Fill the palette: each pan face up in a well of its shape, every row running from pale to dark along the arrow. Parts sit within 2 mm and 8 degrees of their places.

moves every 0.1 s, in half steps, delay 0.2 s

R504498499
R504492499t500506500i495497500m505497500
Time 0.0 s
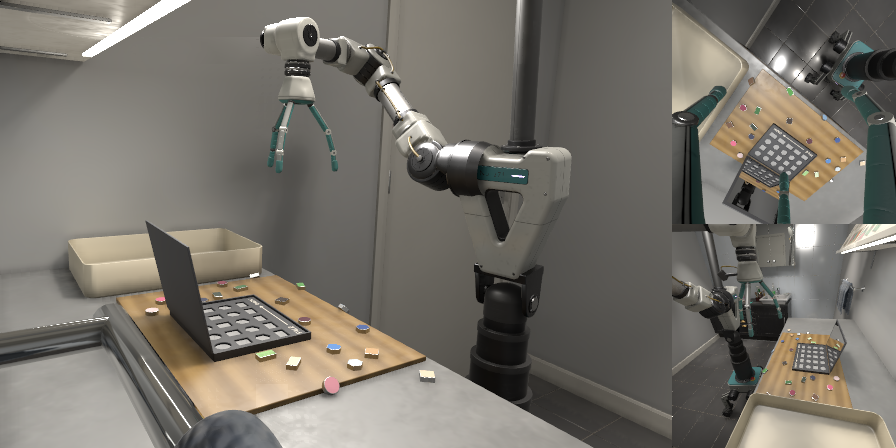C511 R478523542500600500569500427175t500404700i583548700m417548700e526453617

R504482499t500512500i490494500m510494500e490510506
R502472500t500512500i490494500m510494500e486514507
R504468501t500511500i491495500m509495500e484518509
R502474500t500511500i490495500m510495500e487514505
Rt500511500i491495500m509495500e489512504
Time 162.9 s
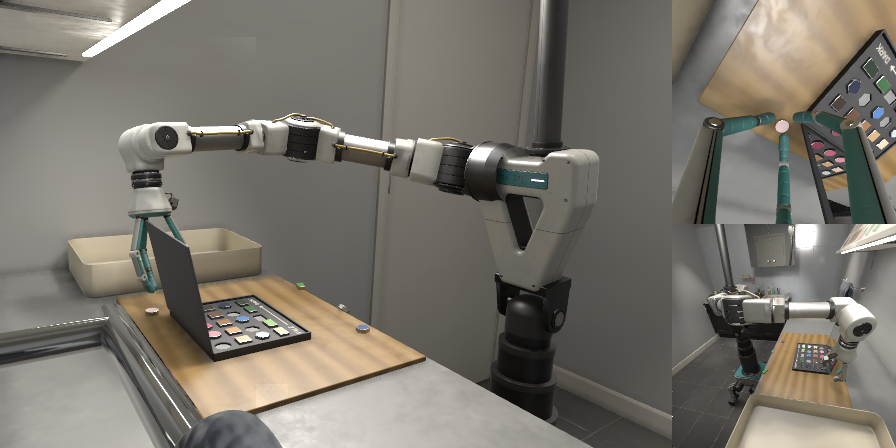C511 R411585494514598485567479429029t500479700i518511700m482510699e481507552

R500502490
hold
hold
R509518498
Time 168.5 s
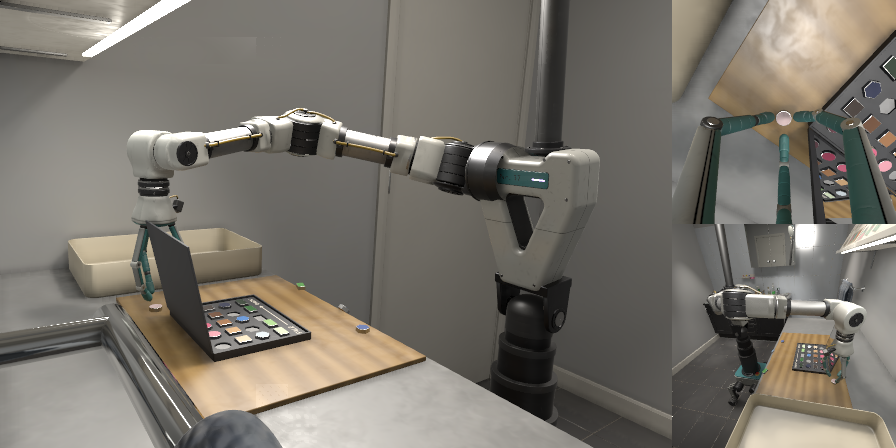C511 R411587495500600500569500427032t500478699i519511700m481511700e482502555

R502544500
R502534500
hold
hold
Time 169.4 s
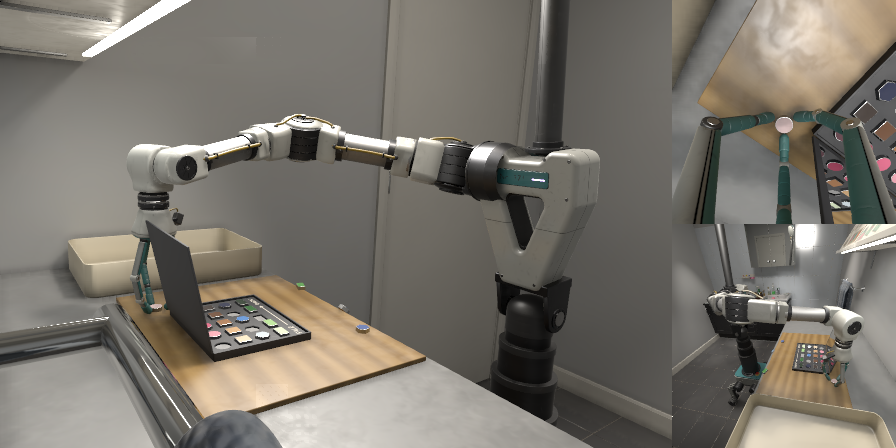C511 R411594495500600500568500427030t500480699i519510700m481511700e481506555

Rt500505500i495497500m506496499
Rt500501500i498498499m504498499
Rt500505498i493495497m508495497
Rt500507497i491494496m511494496
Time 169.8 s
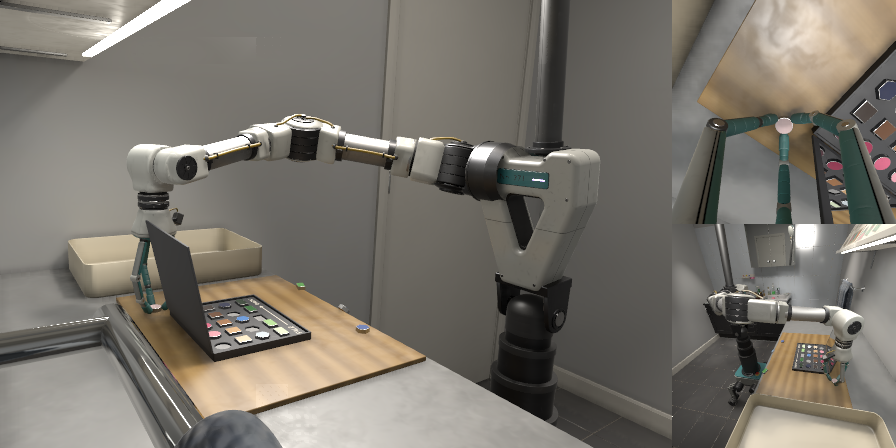C511 R411594495500600500568500427023t500484700i514509700m483510700e481506555

hold
hold
R506488518500498500500
R511478535500496500500
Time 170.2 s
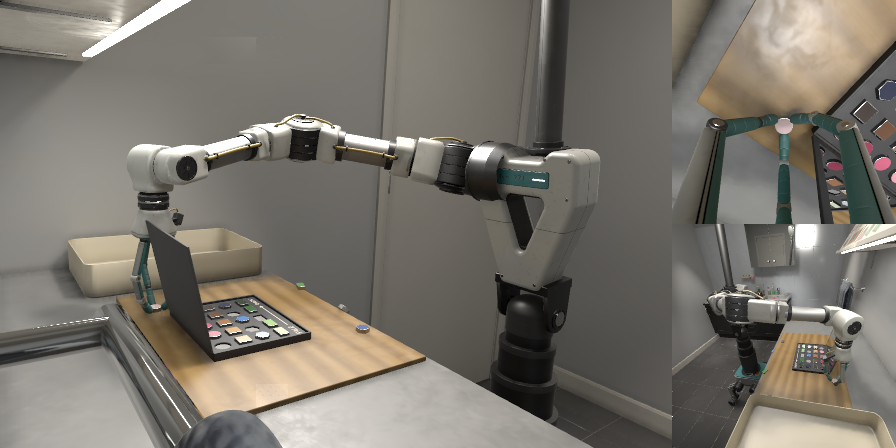C511 R411594495500600500568500427022t500484699i514508699m483510700e481506555

R520472560500492500500
R531472572500488500500e516490575
R545478565500484500500e521488580
R560480542500484500500
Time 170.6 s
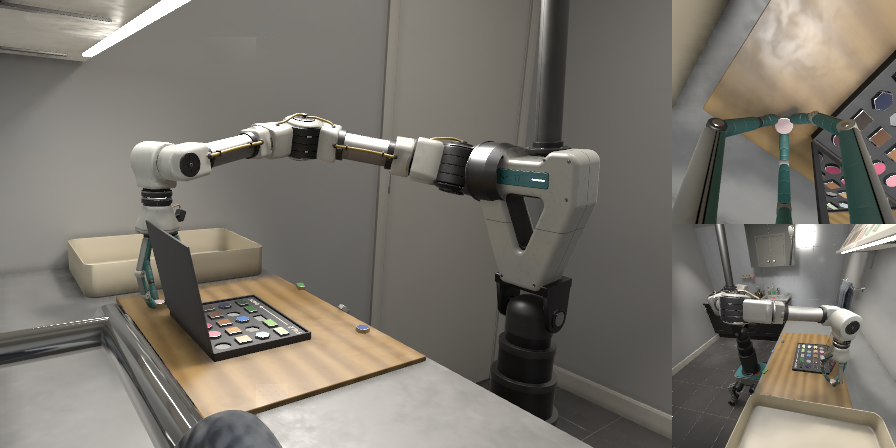C511 R412592501500600500570500429022t500484699i514508699m484510700e483504563

R580480499500482500500
R595480460502482498500
R601482424502482498500e499488496
R602486402500482498500e494484472
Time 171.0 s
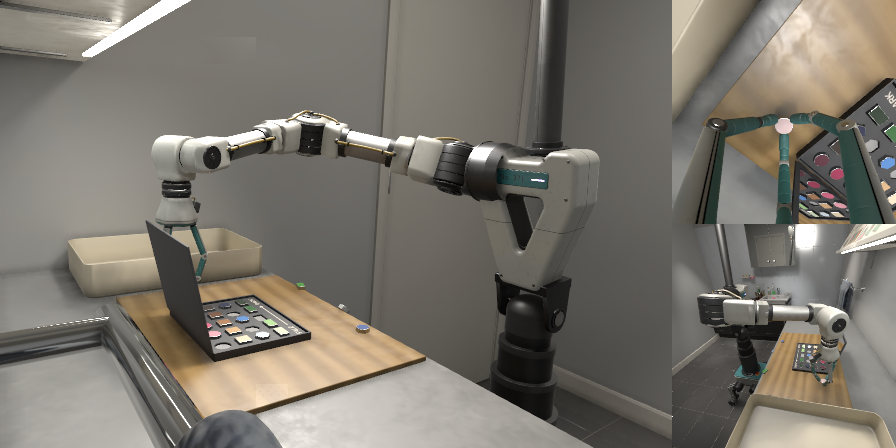C511 R422589507500600499576500435022t500484699i514508699m484510700e486502574

R597490388500484500500e489486457
R594496382500484500500e486488442
R587498376500486500500e484486425
R580500370498486498500m509493497e486488415
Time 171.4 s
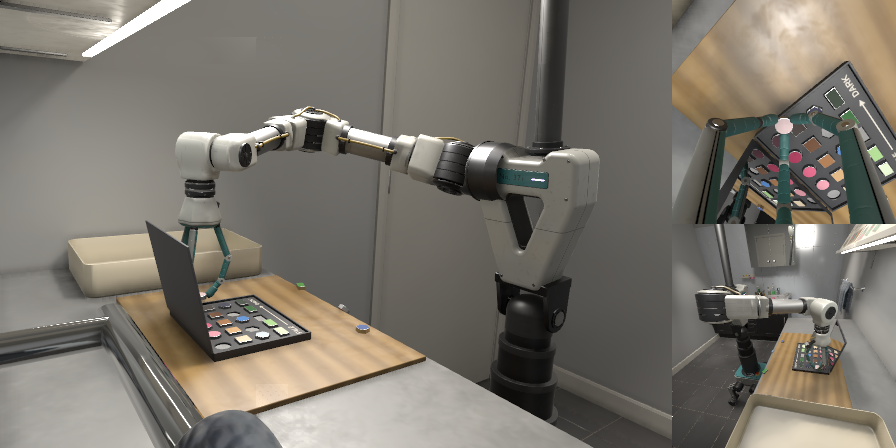C511 R438587492499600500582501443022t500484699i514508699m484510700e485499568

R571498366498486498500e484488404
R561496366498486500500
R549492374500486500500
R537494387500488500500
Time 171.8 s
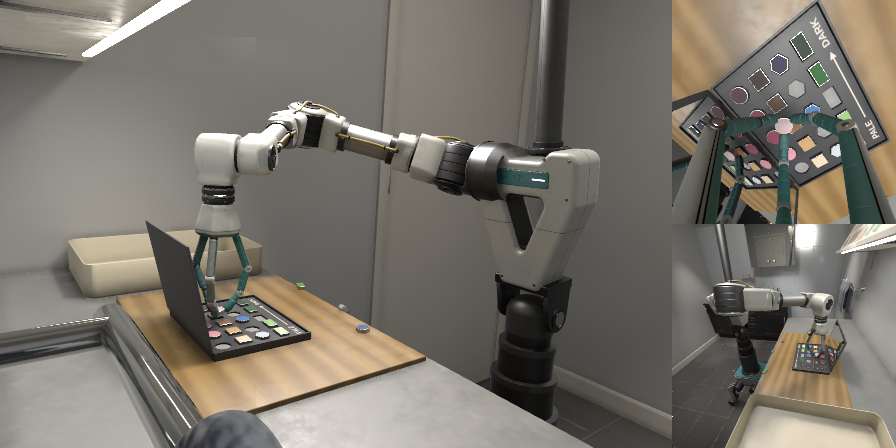C511 R450587471500600500587500450022t500484699i514508699m483509700e483497553

R523504415500490500500
R513512439
R507512467
hold
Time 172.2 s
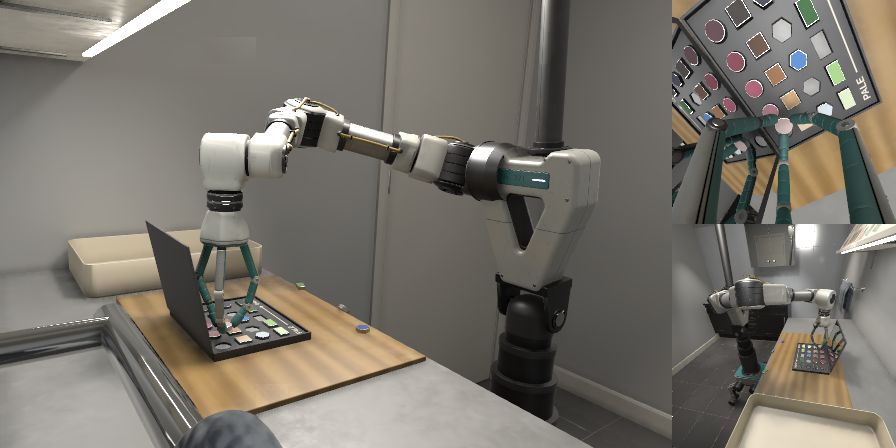C511 R456587454500600501590500456022t500484699i514508699m483509700e482498539

hold
R502498498498500502500
hold
hold
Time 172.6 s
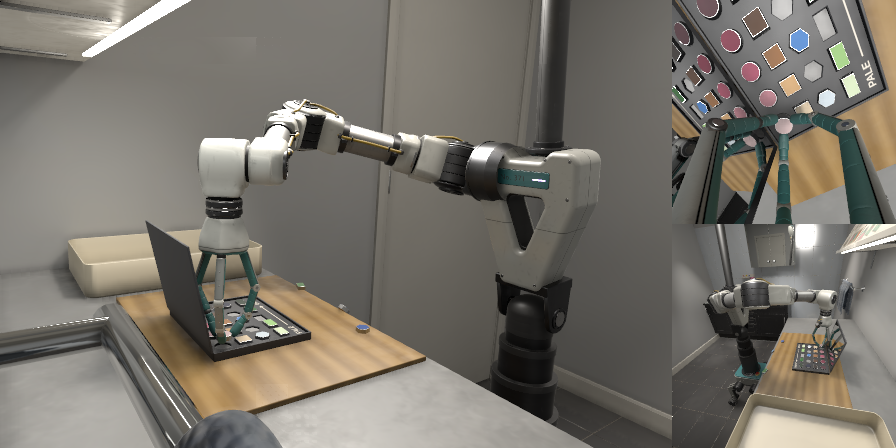C511 R456589451500600500590500457022t500484699i514508699m483509700e482498537

hold
R502506498
R502514498e499504494
R502518500
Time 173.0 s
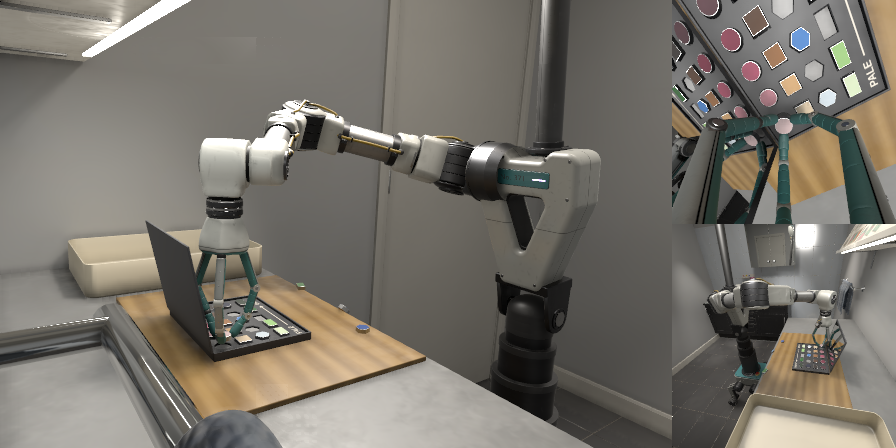C511 R456589450500600499590500457022t500484699i514508699m483509700e482499538

R502514500t500505499i494497498m507496498
R502508500t500502499i498499499m502499499
Rt500499500i501500500m499500500
Rt500499500i501500500m499501500
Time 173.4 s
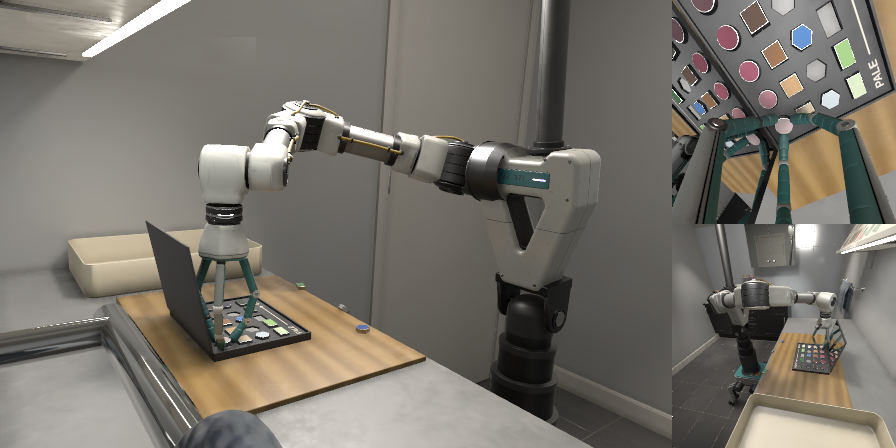C511 R456592451500600500590500457022t500484699i514509699m483509700e482499537

Rt500498500i502501500m498501500
Rt500498500i502501500m497501500
Rt500497500i503502500m497502500
Rt500497500i503502501m496502501
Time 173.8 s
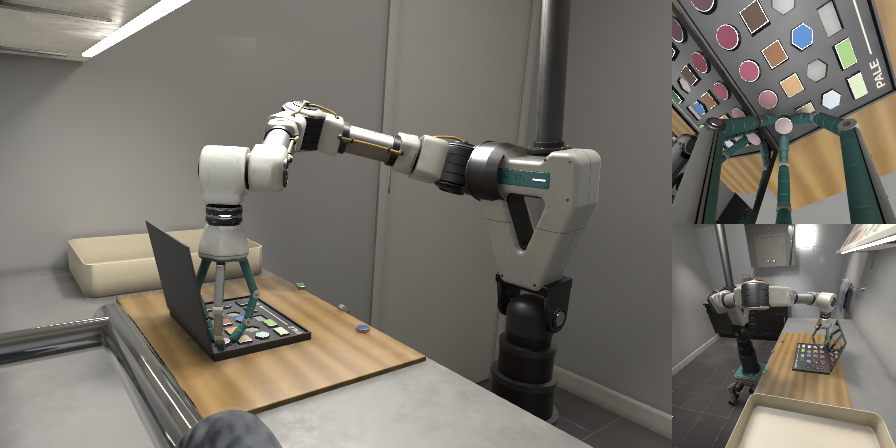C511 R456592450500600499590500457025t500481699i515509699m482510699e482499537

Ri503502501
R502498498t500498500i503502501
R502494498t500499500i504502501
R504490499t500501500m497501501
R504484501i504502501
Rm501500500
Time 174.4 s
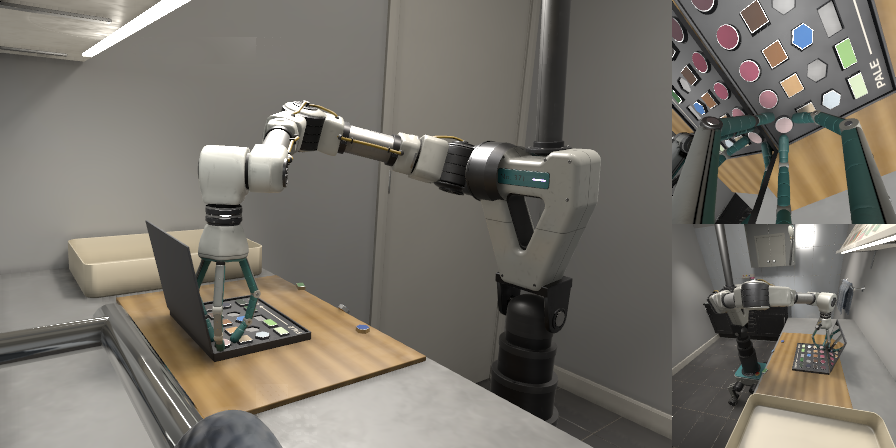C511 R456592450500600500590500457032t500478699i517510699m479512700e482499537

R502488500i501501500m502499499
Rt500499500m503499499
Ri499499499
Ri499499500
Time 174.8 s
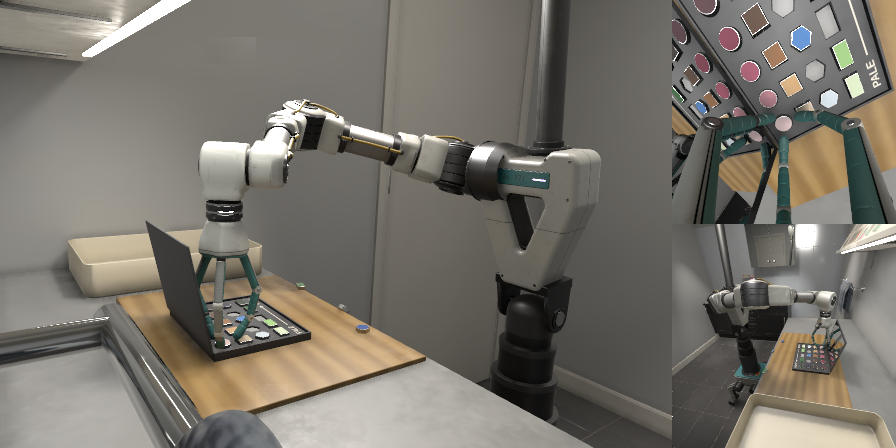C511 R456590451500600499590500457033t500479699i520512700m479511700e482498538

hold
R501496513
R497494534502500498500
R495496542
R495504532
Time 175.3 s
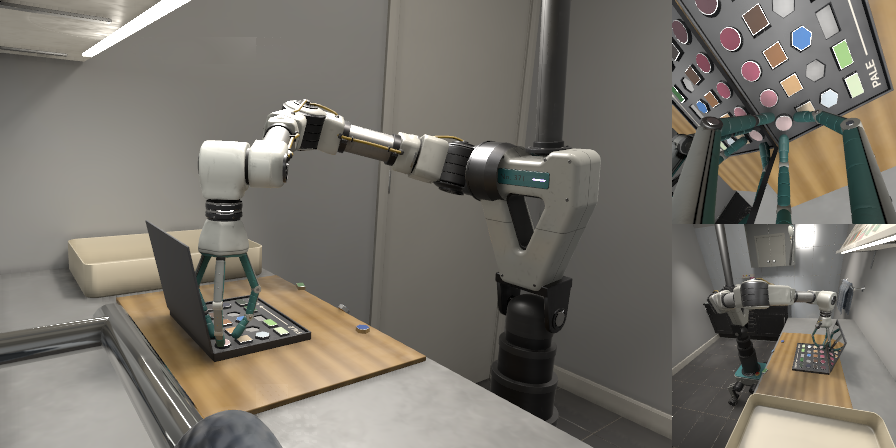C511 R455590451500600500590500457032t500478699i519511700m480511699e482498539

R498508516
R501508504
R502500500
R504490501
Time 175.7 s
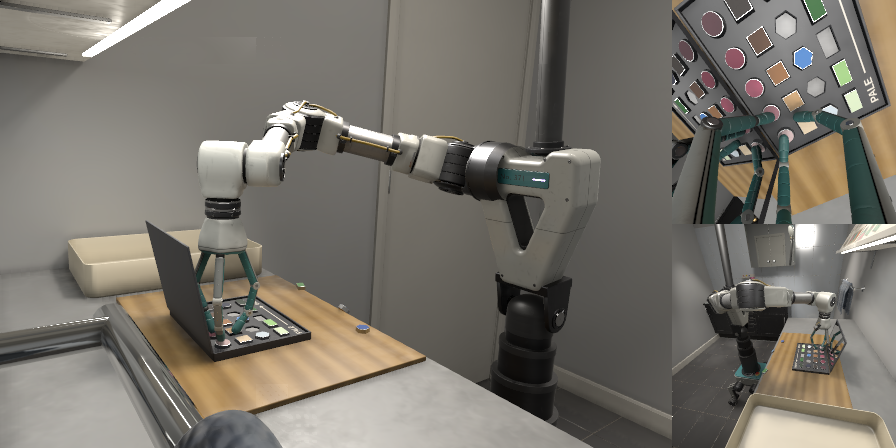C511 R454591456500600500590500457032t500478699i519511700m480511699e482499542

R505486487
R510486463e502496464
R512490454e503496458
R510496463
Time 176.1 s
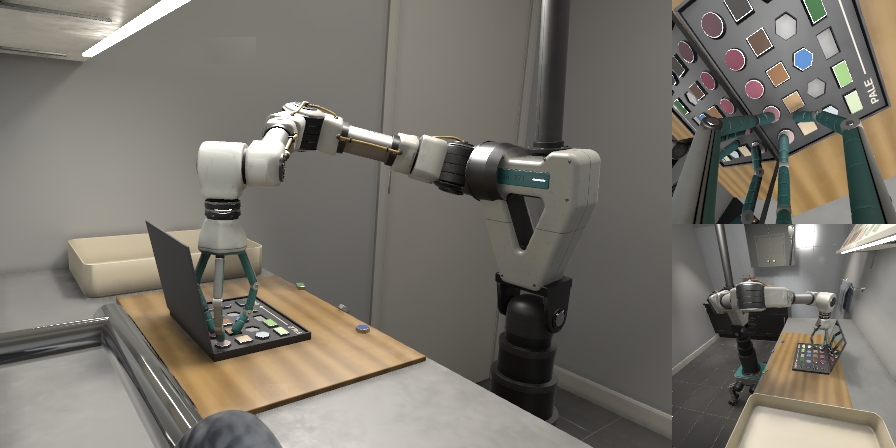C511 R454590456501600500590500457031t500478699i519511700m481511699e482499541

hold
hold
hold
R505484505
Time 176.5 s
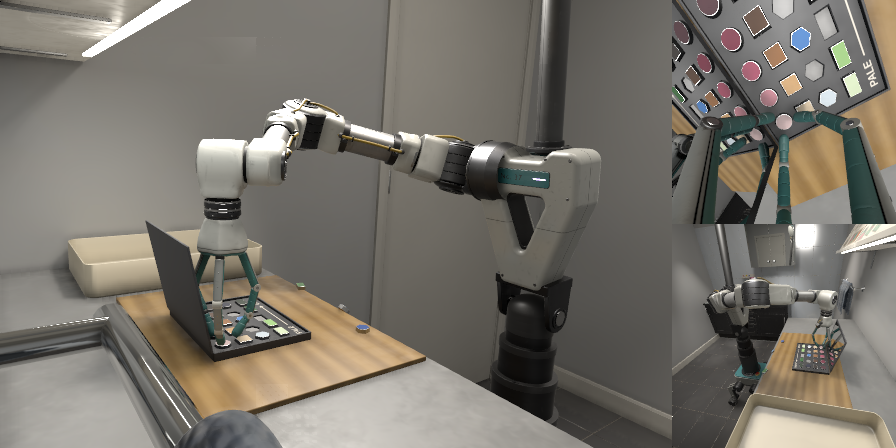C511 R456589450501600501590500457031t500478699i519511700m481511699e482498536

R508472512
R514466530
R521470544
R523476552
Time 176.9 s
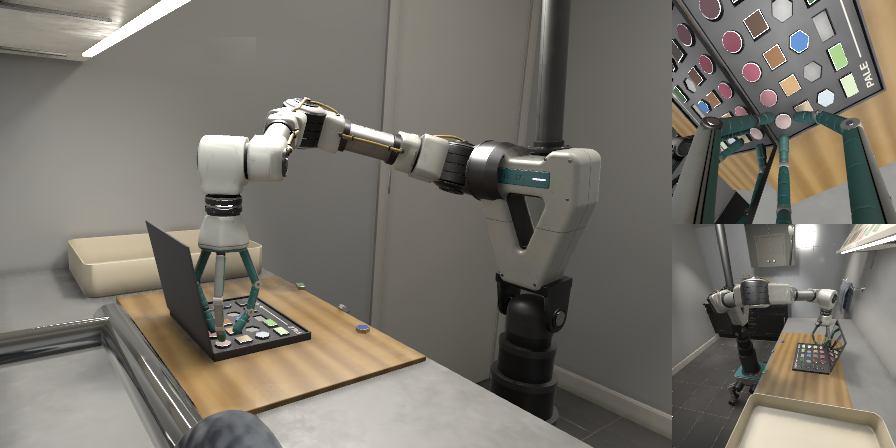C511 R456586452500600500590500456031t500478699i519511700m481511699e482497539

R523476552498500502500
R520474549e506486557
R519476543
R515490534
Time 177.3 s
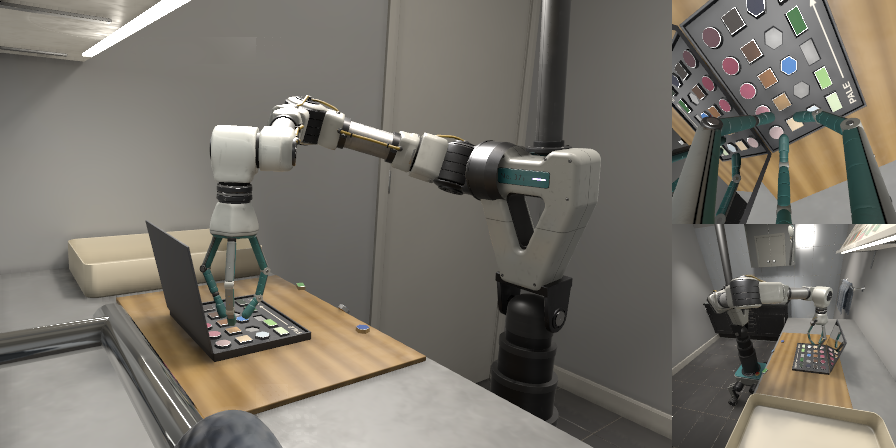C511 R459583460500600499590500457031t500478699i519511700m481511699e483495549

R513504523
R508508512
hold
R504500501
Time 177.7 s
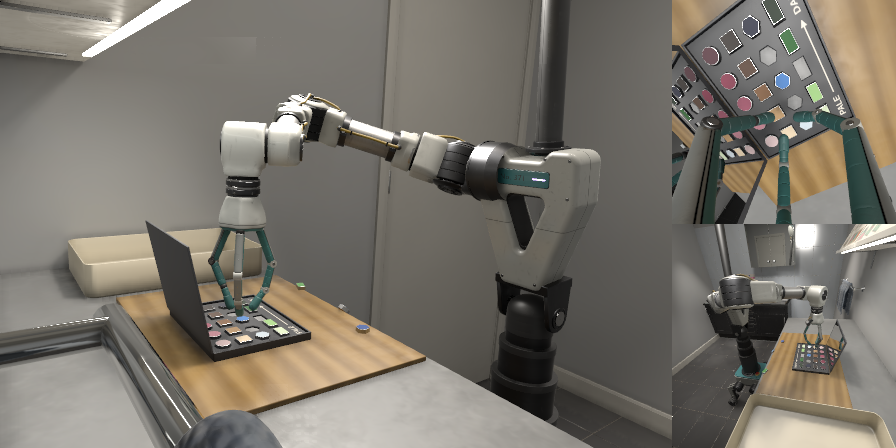C511 R461582465500600499590500457031t500478699i519511700m481511699e483494554

hold
hold
B498503500
B491510500
B481520500
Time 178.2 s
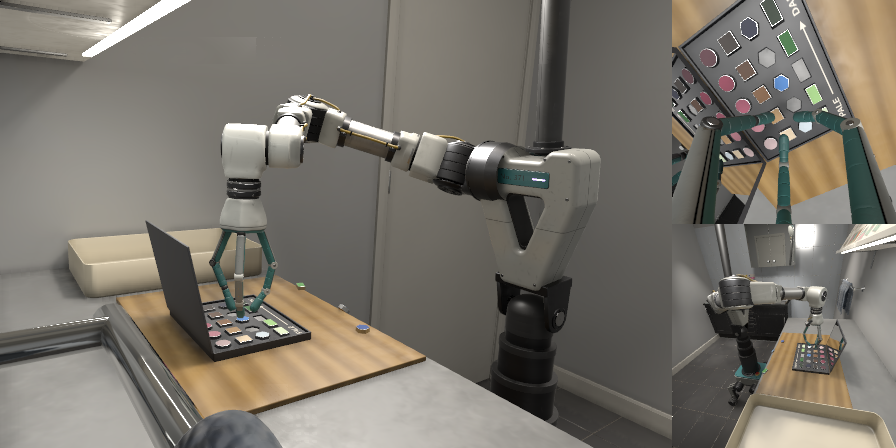C511 R461583465500600499590500457031t500478699i519511700m481511699e484494554

B472529500
B464536500
B460541500
B458542500
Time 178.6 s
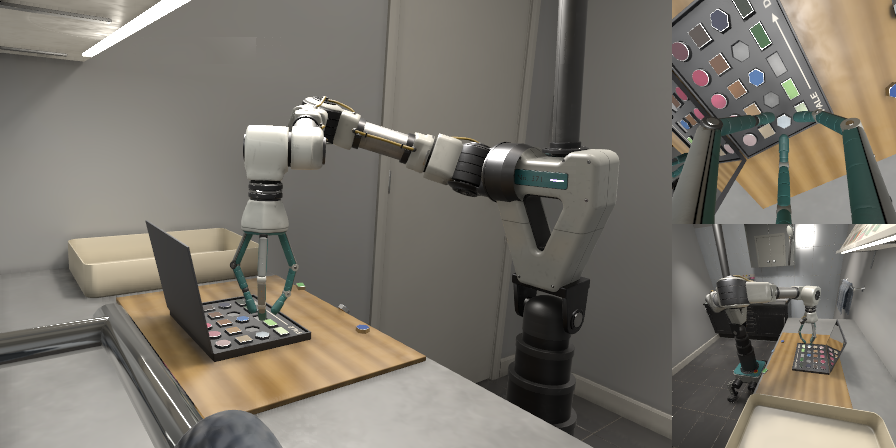C511 R477583462500600499590500457031t500478699i519511700m481511699e500494550

B459541500
B462537500
B468531499
B475523500
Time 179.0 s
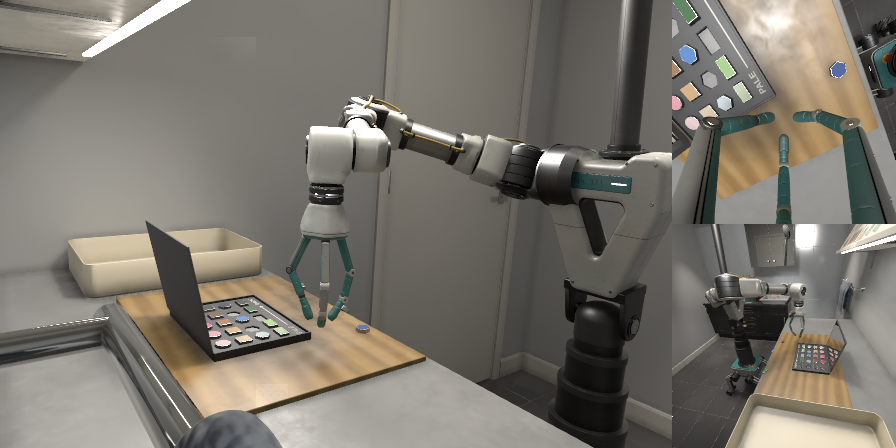C511 R503582456499600500590500457031t500478699i519511700m481511699e525494545

B485514500
hold
hold
hold
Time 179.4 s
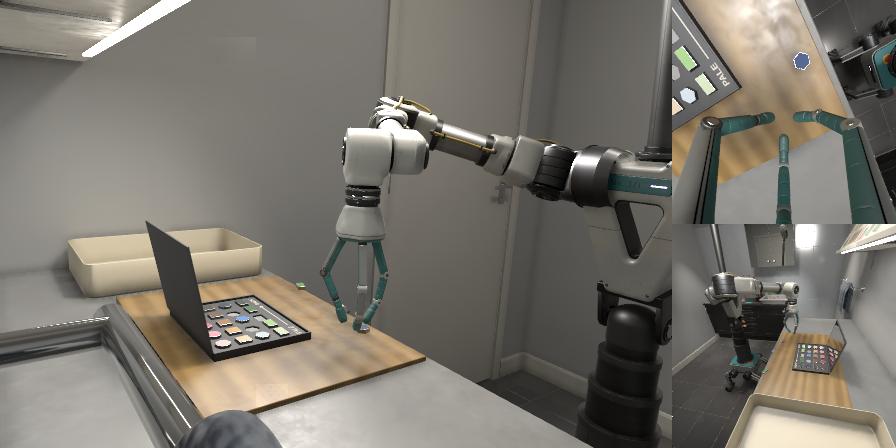C511 R513582455499600500590500456031t500478699i519511700m481511699e534494545

hold
hold
hold
hold
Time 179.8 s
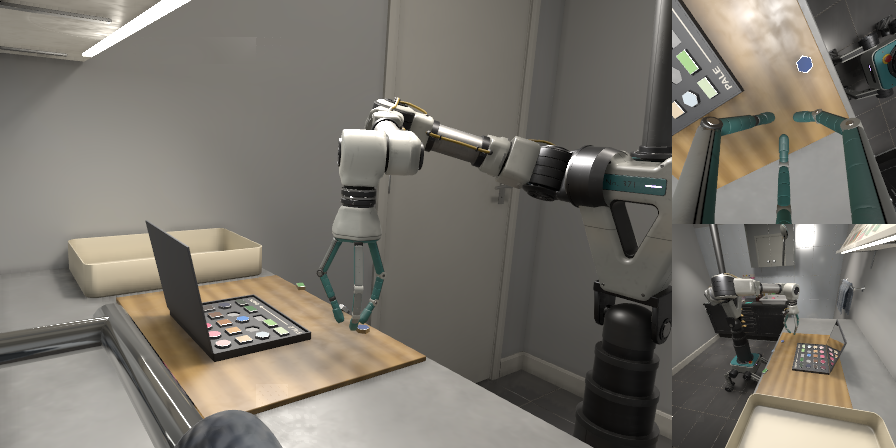C511 R511583456500600499590500456031t500478699i519511700m481511699e534494545

hold
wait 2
R505488505
R507482514500498500500
R511488533500494500500
